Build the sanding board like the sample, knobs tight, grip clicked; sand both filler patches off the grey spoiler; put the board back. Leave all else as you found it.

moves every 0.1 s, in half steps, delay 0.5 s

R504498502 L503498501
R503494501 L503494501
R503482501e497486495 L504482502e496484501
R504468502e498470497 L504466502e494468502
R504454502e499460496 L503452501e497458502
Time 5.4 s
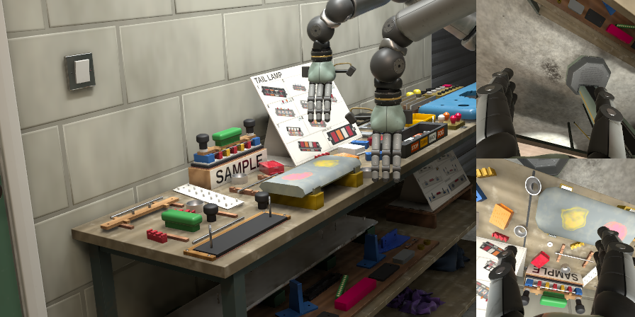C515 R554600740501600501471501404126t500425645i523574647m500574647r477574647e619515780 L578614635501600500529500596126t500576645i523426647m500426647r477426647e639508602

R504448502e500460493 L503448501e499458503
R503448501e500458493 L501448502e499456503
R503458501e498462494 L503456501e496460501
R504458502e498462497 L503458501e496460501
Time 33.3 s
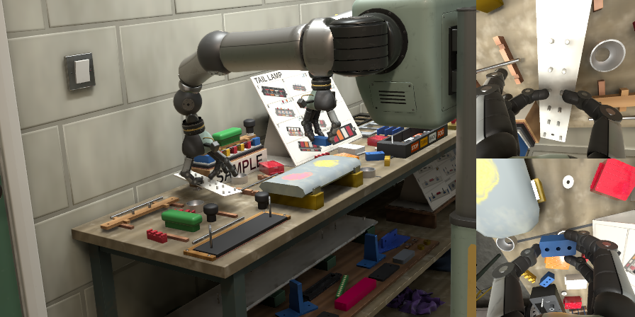C515 R555624767500600500431500572052t500468645i523522645m500538647r477521644e625526766 L469637708514599508414516452019t500519629i523419644m500483631r477420644e481540632

L507488412499538503500e482474435
L506488410499538503500e484472432
L506486410499538503500
L507488412499538503500
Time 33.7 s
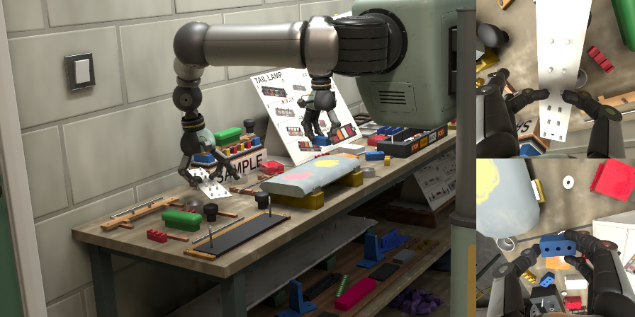C515 R555624767500600500431500572052t500468645i523522645m500538647r477521644e625526766 L470633689513599503403513478019t500519629i523421644m500483631r477422644e473534615

L507488412501538502500
L507488412501538502500
L506488415499536503500
L505488416499536503500
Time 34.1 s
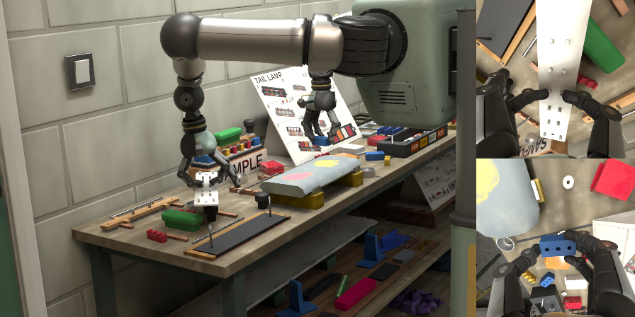C515 R555624767500600500431500572052t500468645i523522645m500538647r477521644e625526766 L471630670511599499401511506019t500519629i523421644m500483631r477422644e469529600

L505490423501534502500
L507496433501528502500e507492445
L505502446501522502500
L504508459501518502500
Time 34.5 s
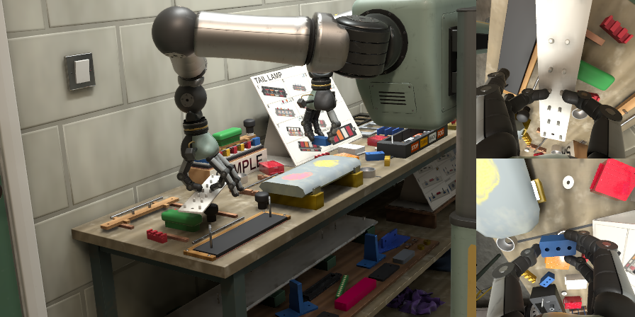C515 R555624767500600500431500572052t500468645i523522645m500538647r477521644e625526766 L471628654508600497405509531019t500519629i523421644m500483631r477422644e468526587

L502512470498512501500
L502516482498506501500
L502518492500504500500
L501512497
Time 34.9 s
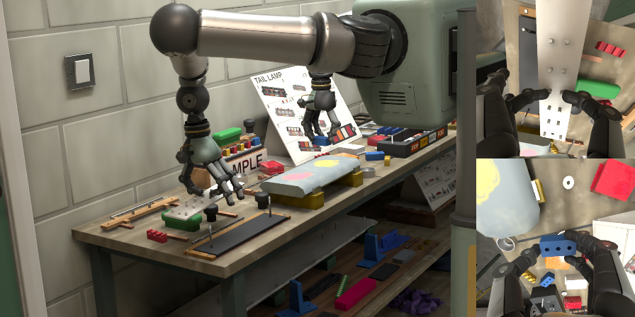C515 R555624767500600500431500572052t500468645i523522645m500538647r477521644e625526766 L472627637506600496416507553019t500519629i523421644m500483631r477422644e470524572

hold
hold
hold
hold
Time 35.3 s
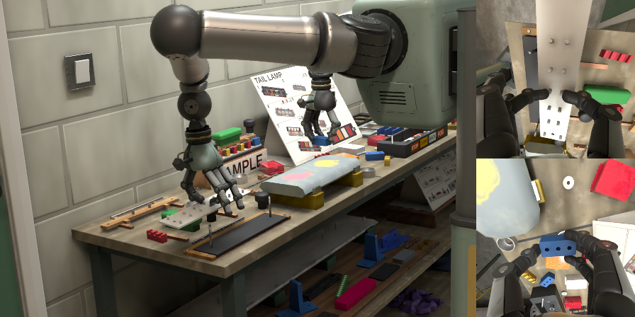C515 R555624767500600500431500572052t500468645i523522645m500538647r477521644e625526766 L473629631505600496421506561019t500519629i523421644m500483631r477422644e471525567

hold
L501498502
L502498503
hold
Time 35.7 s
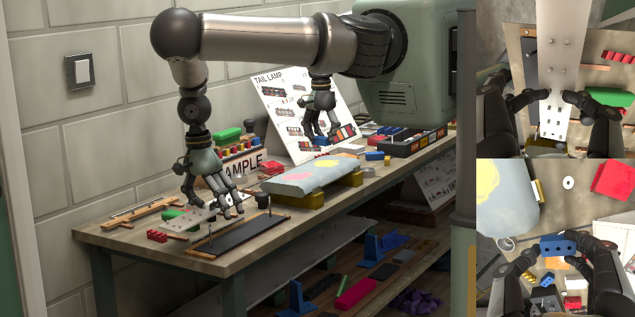C515 R555624767500600500431500572052t500468645i523522645m500538647r477521644e625526766 L472631630505600496422507562019t500519629i523421644m500483631r477422644e470526567

L502498499
hold
hold
hold
hold
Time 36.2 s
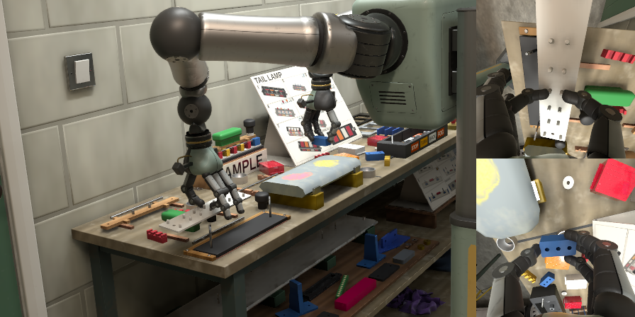C515 R555624767500600500431500572052t500468645i523522645m500538647r477521644e625526766 L472631631505600496422507562019t500519629i523421644m500483631r477422644e470526567

hold
L518500502
L536500508498500497500
L554502513495500496500
L563502516494500494500
L560502515494500494500
L551502512494502494500
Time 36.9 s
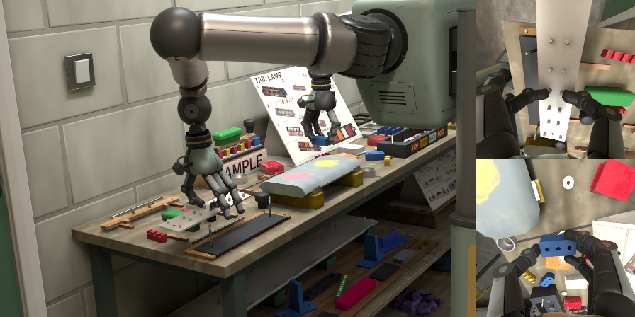C515 R555624767500600500431500572052t500468645i523522645m500538647r477521644e625526766 L472631631505600496422507562019t500519629i523421644m500483631r477422644e470526567

L539502508
L528500503498500497500e499496524
L516500499
hold
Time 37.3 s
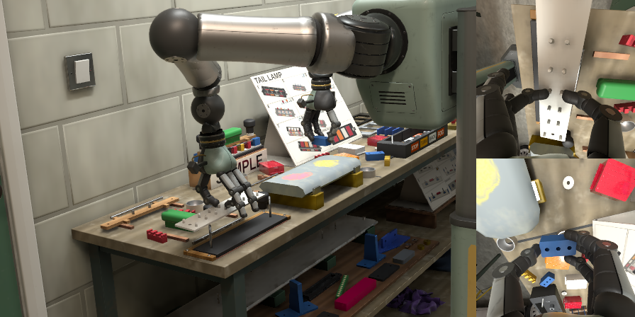C515 R555624767500600500431500572052t500468645i523522645m500538647r477521644e625526766 L483632634508599493422510562019t500519629i523421644m500483631r477422644e469527573

L502498499
hold
hold
L500504500
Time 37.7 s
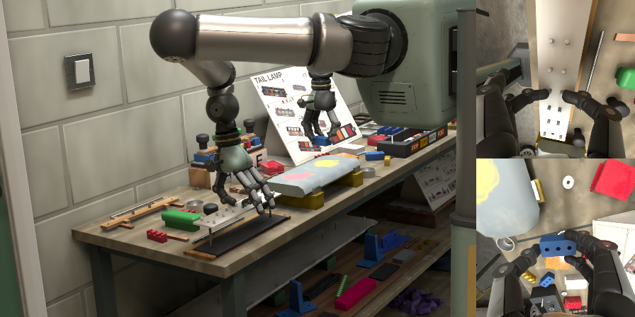C515 R555624767500600500431500572052t500468645i523522645m500538647r477521644e625526766 L492633636510599489423515562019t500519629i523421644m500483631r477422644e468527579

L500508500
L502510499500502500500
L501508497
L501508497
L501508497
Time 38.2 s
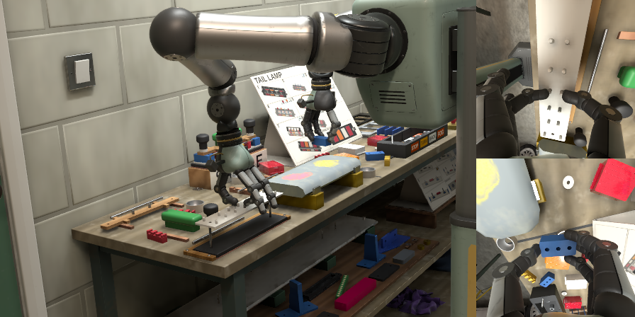C515 R555624767500600500431500572052t500468645i523522645m500538647r477521644e625526766 L492633636511599489423515562019t500519629i523421644m500483631r477422644e468527580

L502510499
L502510499
L502508499
L502508499
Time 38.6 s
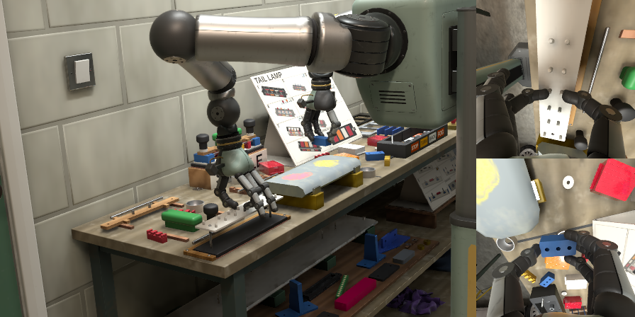C515 R555624767500600500431500572052t500468645i523522645m500538647r477521644e625526766 L492635636511599489423515562019t500519629i523421644m500483631r477422644e468528581

L502510499
L501508497
L501508497
L502508499
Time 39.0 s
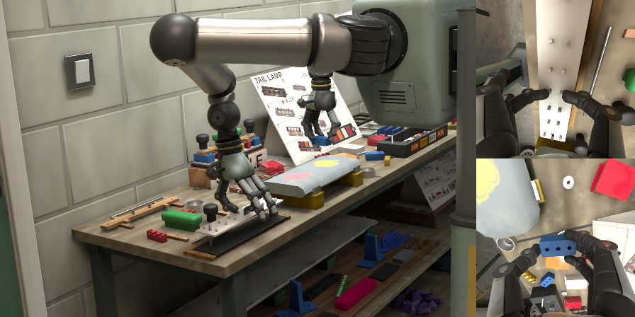C515 R555624767500600500431500572052t500468645i523522645m500538647r477521644e625526766 L492638636511599489423515563019t500519629i523421644m500483631r477422644e468530581

L502510499
L501510497
L501510497
L502508499
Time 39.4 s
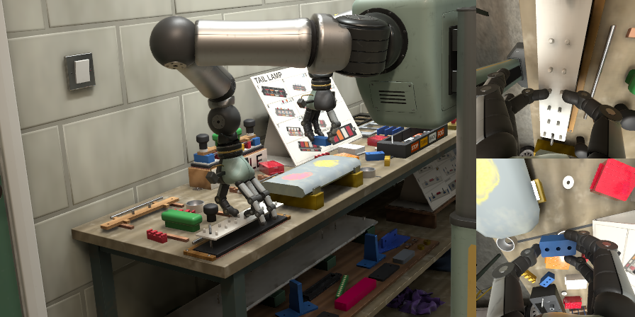C515 R555624767500600500431500572052t500468645i523522645m500538647r477521644e625526766 L492640636511599489423515562019t500519629i523421644m500483631r477422644e468531582

L502508499
L502508499
L501510497
L501510497
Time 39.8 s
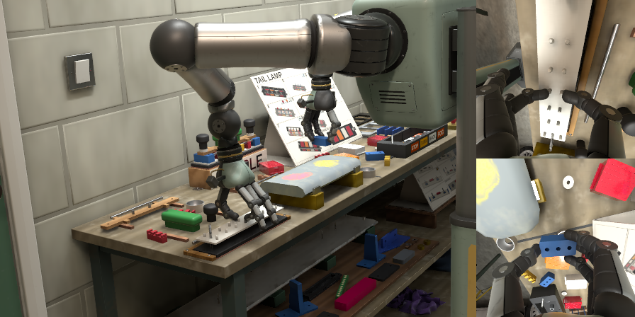C515 R555624767500600500431500572052t500468645i523522645m500538647r477521644e625526766 L492642636511599489423515562019t500519629i523421644m500483631r477422644e468532582

L502508499
L502508499
L502508499
L501508497
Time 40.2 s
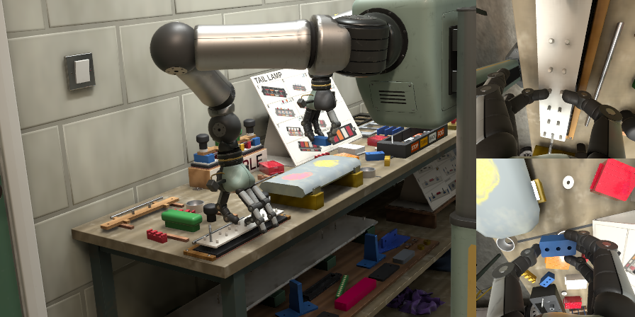C515 R555624767500600500431500572052t500468645i523522645m500538647r477521644e625526766 L492645636511599489423515563019t500519629i523421644m500483631r477422644e468534583

L502498499
L501498497
hold
L501498497
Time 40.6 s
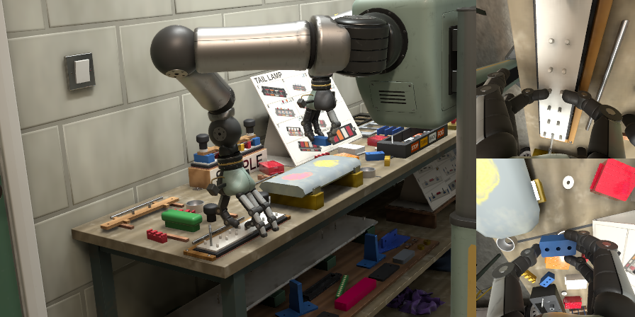C515 R555624767500600500431500572052t500468645i523522645m500538647r477521644e625526766 L492647636511599489424515563019t500519629i523421644m500483631r477422644e468535583

hold
hold
R501498497 Lt500494497i500501501m500510496r500501501
R498498489500492500500 Lt500497498m500505498
R493496478500484500500 Lt500501500i500500499m500501500r500500499
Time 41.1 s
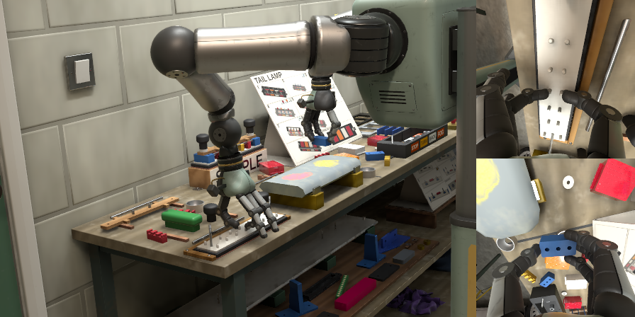C515 R555624767500600500431500572052t500468645i523522645m500538647r477521644e625526766 L492647637511599489424515563019t500519629i523421644m500482631r477422644e468536584

R487496465500474500500 Li500500499m500499500r500500499
R484496458500466500500 Lt500501500
R482496454500462500500 L501500497t500501500i500499500m500498500r500499500
R481496453500460500500 Lt500502500i500498500m500498500r500498500
R480498455500462500500 Lt500505500i500495498m500494500r500495498
R481498453500462500500e466492496 L502496499t500506500i500487493r500486493
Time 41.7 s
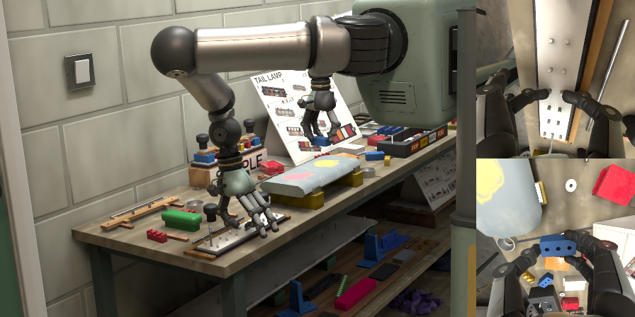C515 R554624764500600500425500566052t500468645i523522645m500538647r477521644e623526766 L492647637511599489423515563020t500520629i523422645m500482631r477423645e468536584

R481496453501462502500e464486492 L502484499i500483490m500496499r500483490
R481496453501462502500 L501470497i500485490r500484490
R482496454500462500500 L496458491i500490493r500489492
R482496454500462500500 L489450483501500502500i500493494r500493494
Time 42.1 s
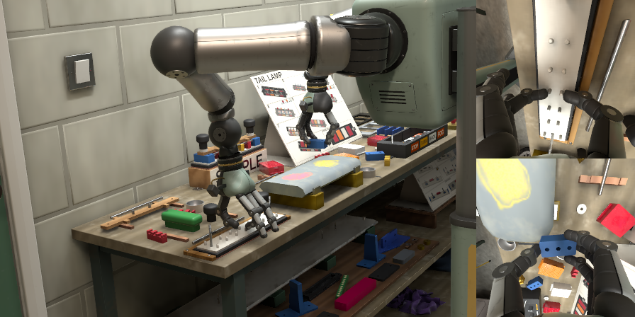C515 R550623756500600500411500546052t500468645i523522645m500538647r477521644e619525765 L492647636511599489423515563022t500521629i523421644m500481631r477421644e468536584

R482496454500462500500 L473446465504500502500i500495496
R482496454500462500500 L458444446505500504500r500498498
R481496453500462500500 L445446434505500504500r500496496
R481496453500462500500 L438452428506500506500r500496496e527482403
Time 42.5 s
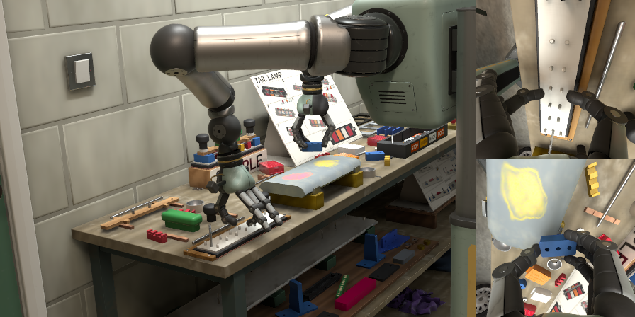C515 R546623746500600501402500518052t500468645i523522645m500538647r477521644e612523764 L492644636511599489423515562032t500526629i523405635m500476631r477405635e468534582

R482498454500462500500 L436456425504500507500
R482498454500462500500 L436456425504500507500
R482498454500462500500 L435458423504500507500
R482496454500462500500e459488481 L435460426504500507500
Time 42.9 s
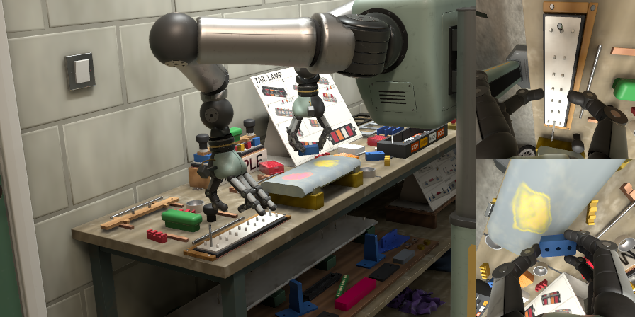C515 R542623737500600500401500489052t500468645i523522645m500538647r477521644e605522762 L486633629509599492423512563034t500527629i523398629m500476630r477401632e470528569

R483496456500462500500 L440462430504500507500
R483496456500462500500 L448464439503500505500e531504453
R483498456500462500500 L459472453502500503500e522492471
R483498456498462501500 L473480470502500503500e515486483
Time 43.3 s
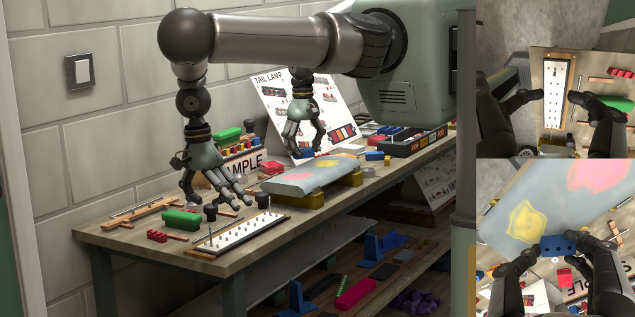C515 R538623727500600500408500462052t500468645i523522645m500538647r477521644e597521760 L472623613505600496423507563034t500527629i523398629m500476630r477401632e477527548

R484498458498462501500 L488490486e506492494
R484496458501462502500
R483496456501462502500 L503498501
R483498456500462500500
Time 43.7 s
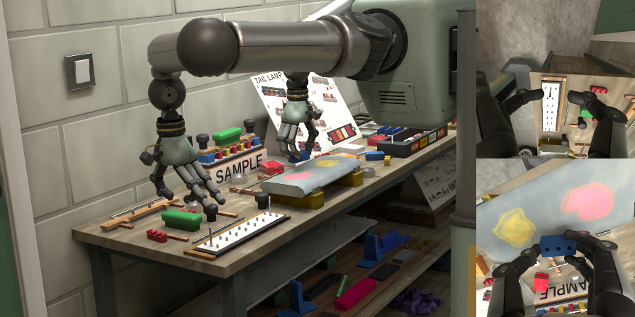C515 R533622717500600500422500437052t500468645i523522645m500538647r477521644e588519756 L458615598501600500423501563034t500527629i523398629m500476630r477401632e486530533

R482498454500462500500
R482496454500462500500
R483496456500462500500e464490466
R484496458500462500500
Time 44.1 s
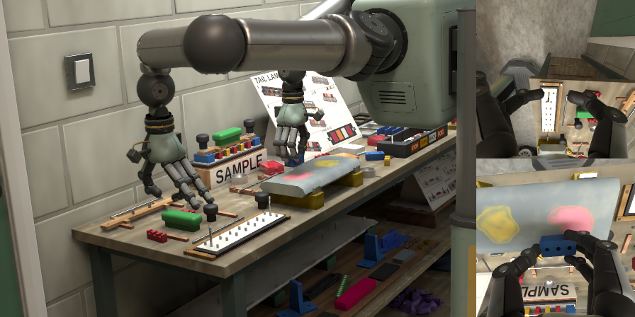C515 R529622706500600500447500415052t500468645i523522645m500538647r477521644e578517750 L454613594500600501423500563034t500527629i523398629m500476630r477401632e488528530

R484496458501462502500
R483498456499462503500
R483498456500462500500
R483498456500462500500
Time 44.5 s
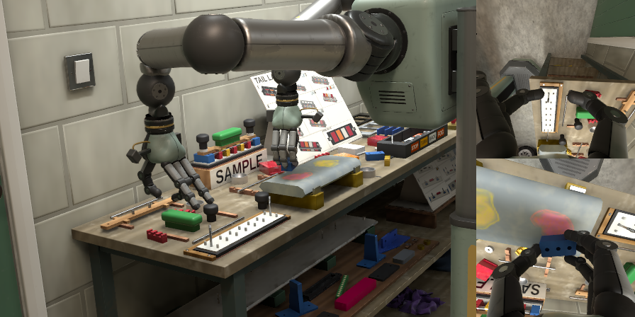C515 R525622698500600500469500405052t500468645i523522645m500538647r477521644e572517745 L454613594500600500422500563034t500527629i523398629m500476630r477401632e488528530

R483496456500462500500
R483496456500462500500
R483496456500462500500e472490456
R483496456501462502500
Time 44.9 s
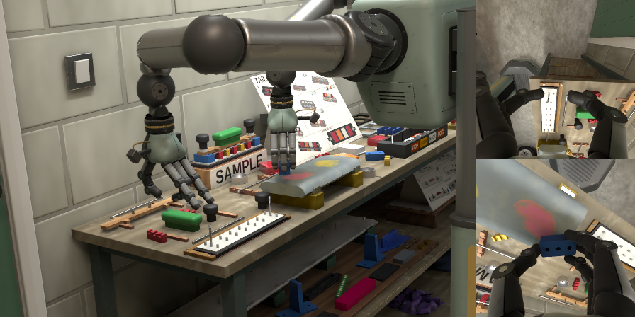C515 R521622688499600500498500400052t500468645i523522645m500538647r477521644e565515738 L454613594500600500422500563034t500527629i523398629m500476630r477401632e488529530

R485498455501462502500
R483498456500462500500
R485496459500464500500
R487496465498468501500
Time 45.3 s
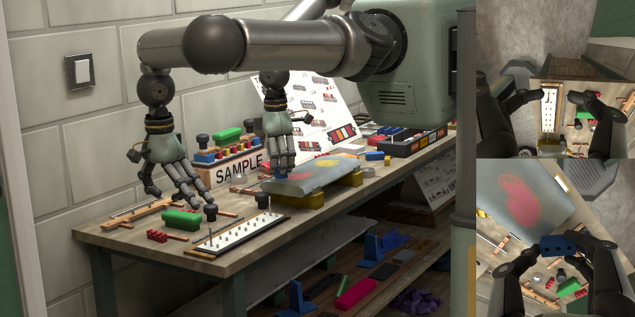C515 R517621678500600500526500404052t500468645i523522645m500538647r477521644e559514730 L454613594500600500422500563034t500527629i523398629m500476630r477401632e488529530

R489498469498472501500
R491500472500476500500
R494504476500480500500
R493506478501482502500
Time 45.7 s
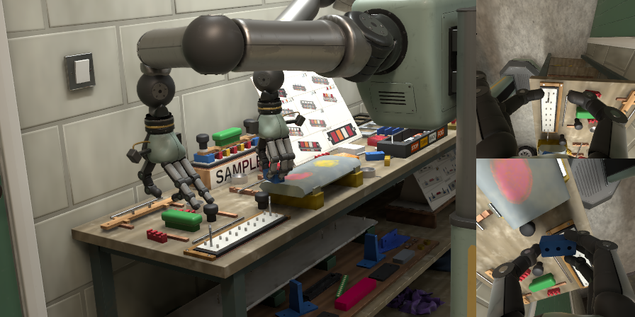C515 R512621669500600501553500415052t500468645i523522645m500538647r477521644e553512720 L454613594500600500422500563034t500527629i523398629m500476630r477401632e488529530

R493512483501484502500
R496516486500488500500
R500520493
R502518496498498501500
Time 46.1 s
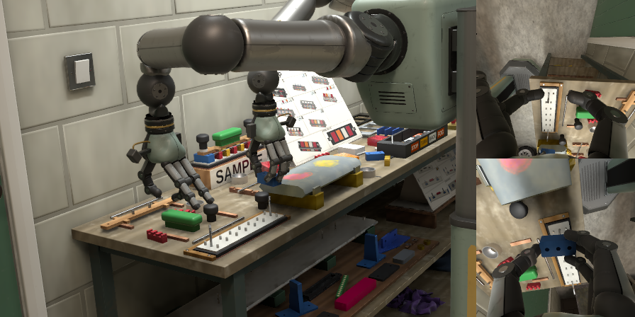C515 R509621662500600500570500429052t500468645i523522645m500538647r477521644e550512713 L454613594500600500422500563034t500527629i523398629m500476630r477401632e488529530

R503510501
hold
hold
hold
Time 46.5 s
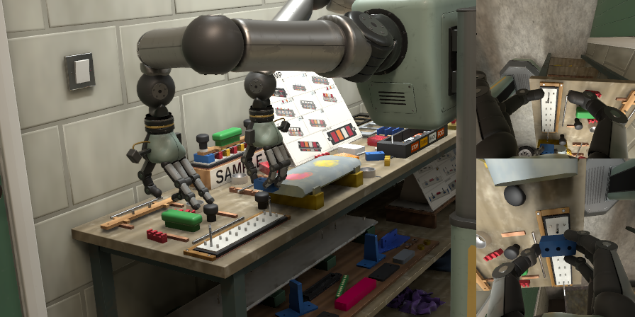C515 R507624658500600500578500437052t500468645i523522645m500538647r477521644e548513709 L454613594500600500422500563034t500527629i523398629m500476630r477401632e488529530

hold
hold
hold
hold
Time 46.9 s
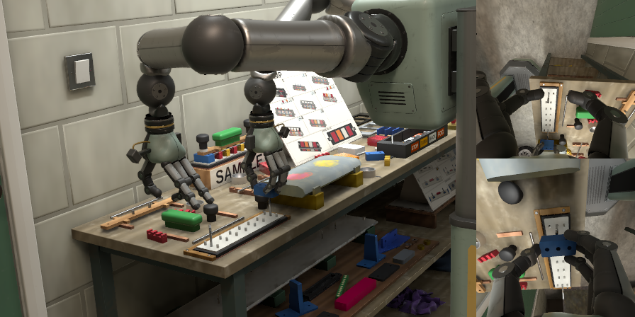C515 R507627657500600500579500438052t500468645i523522645m500538647r477521644e547515709 L454613594500600500422500563034t500527629i523398629m500476630r477401632e488528530

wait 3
R505500504500498500500
R507502507
R508504509499498498500e500498500
R508504509
R507502507
R509502506500498500500
R509504506
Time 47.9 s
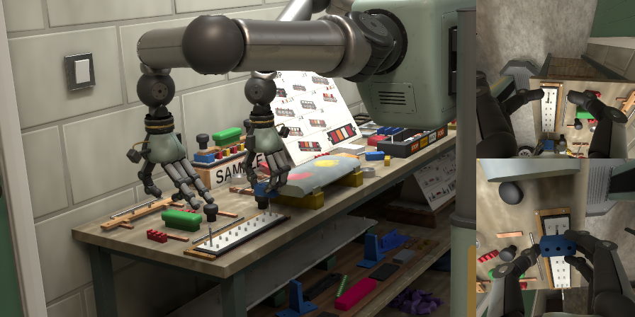C515 R508627658500600500579500439052t500468645i523522645m500538647r477521644e547515709 L454613594500600500422500563034t500527629i523398629m500476630r477401632e488529530

R506506506497498499500
R504508502
R503510501500500500500
R503510501
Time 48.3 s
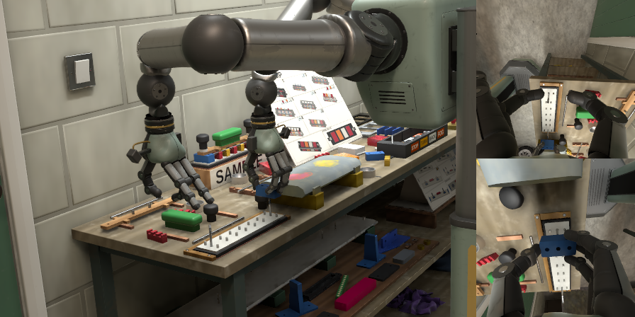C515 R509628659501600499580499440052t500468645i523522645m500538647r477521644e548515710 L454613594500600500423500563034t500527629i523398629m500476630r477401632e488528530

R503508501
R503508501
R503508501
R504508502
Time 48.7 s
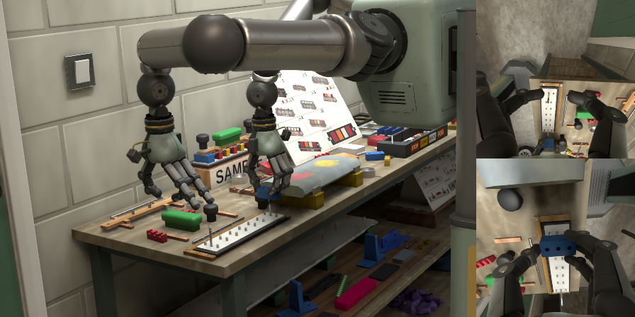C515 R509630660501600498580498440052t500468645i523522645m500538647r477521644e548516711 L454613594500600500422500563034t500527629i523398629m500476630r477401632e488528530

R504510502
R503510501
R503508501
R503508501
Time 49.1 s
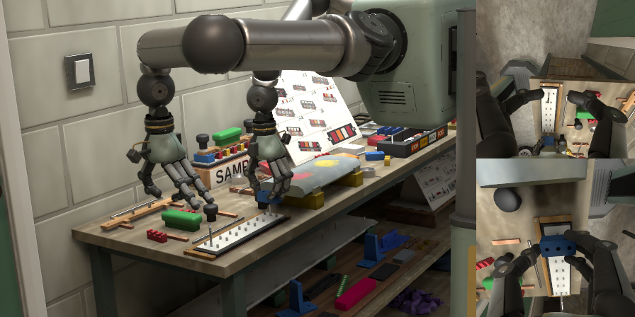C515 R509632660501600499580498440052t500468645i523522645m500538647r477521644e547518711 L454613594500600500422500563034t500527629i523398629m500476630r477401632e488528530

R503508501
R503508501
R504510499t500512498m500480496r500501501
R504510499
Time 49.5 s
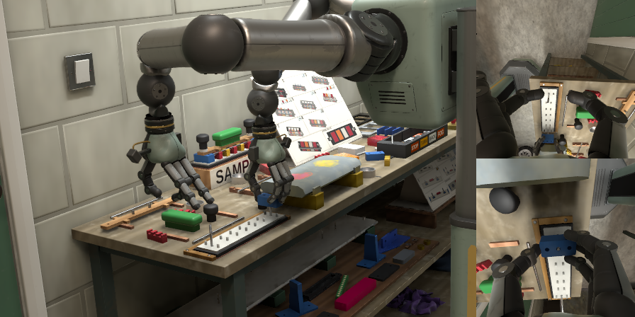C515 R509635660501600499580498440052t500468645i523522645m500538647r477521644e547519711 L454613594500600500422500563034t500527629i523398629m500476630r477401632e488528530

R503508501
R503508501
R503508501i500501501m500482497
R503508501t500511498m500483497r500501500
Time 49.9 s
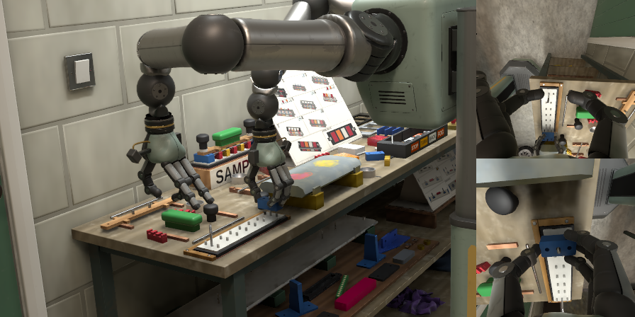C515 R509637660501600499580498440052t500468645i523522645m500538647r477521644e546521711 L454613594500600500423500563034t500527629i523398629m500476630r477401632e488528530

R503510501
R503510501t500510498i500501500m500484498
R503508501r500501500
R503504501m500483497
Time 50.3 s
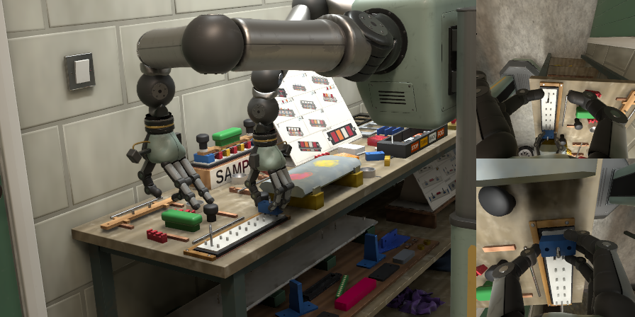C515 R509639660501600499580498440052t500468645i523522645m500538647r477522645e546523710 L454613594500600500422500563034t500527629i523398629m500476630r477401632e488528530

R503498501m500481497
hold
hold
hold
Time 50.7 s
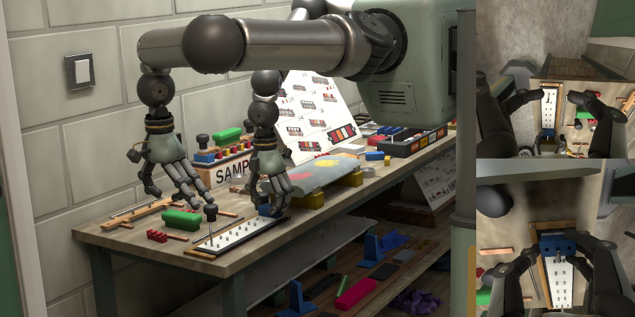C515 R509642660501600499580498440053t500468645i523523645m500538647r477523645e545524710 L454613594500600500422500563034t500527629i523398629m500476630r477401632e488528530

hold
hold
Rt500511498 Lt500501501m500499501r500497497
Lt500508509i500506505m500491509r500502502
Lt500526517i500516511m500473516r500509507
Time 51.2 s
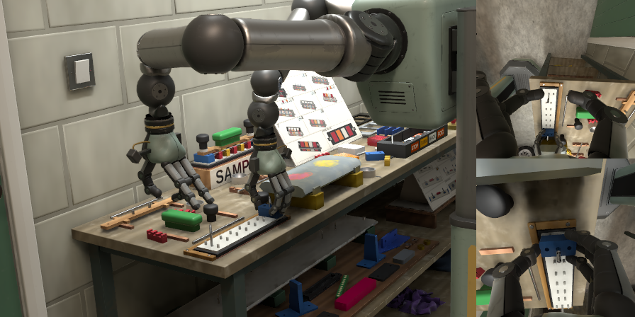C515 R509641660501600499580498440052t500468645i523523645m500538647r477523645e545524710 L454613594500600500422500563034t500527629i523398629m500476630r477401632e488528530

Lt500538516i500524515m500460515r500517511
Lt500536509i500523513m500465508r500522512
Lt500527501r500517508
Lt500516498m500488499
Lm500494499
hold
Rt500507499m500488499
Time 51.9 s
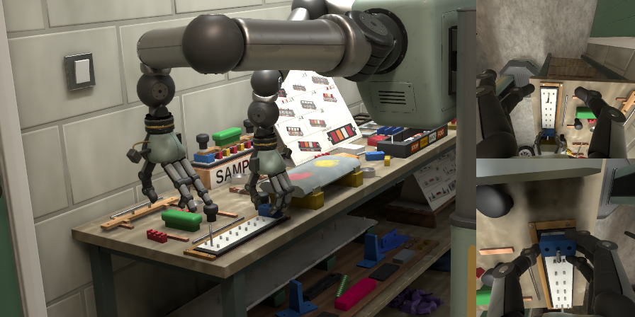C515 R509641660501600499580498440052t500468645i523523645m500538647r477523645e545524710 L454613594500600500422500563079t500547644i523411639m500451646r477409638e488528530

Rt500501500m500498500
Rt500499500m500501500
Ri500501500r500501500
R503500501500502500500t500499500i500502500r500502500
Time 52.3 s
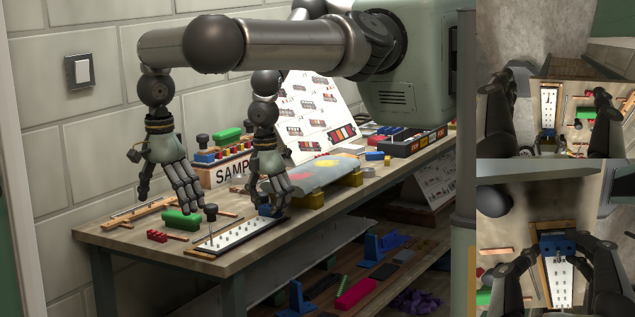C515 R509641660501600499580498440052t500468645i523523645m500538647r477523645e545524710 L454613594500600500422500563126t500574645i523425646m500427647r477425646e488528530

Rt500499500m500501500
Rt500496500i500505500m500504500r500505500 L503500508t500497500i500503500m500503500r500504500
Rt500491500i500512501m500508500r500512501 L505504526500496500500t500494500i500507500m500506500r500507500
Rt500490500i500516501m500510500r500515501 L503508548499494498500t500491500i500509500m500509500r500510500
Rm500506500r500513501 L503514574499490498500t500490500i500510500m500510500r500510500
R503492501t500496499i500508500m500502499 L503518592499488498500t500490500i500510500m500510500r500510500
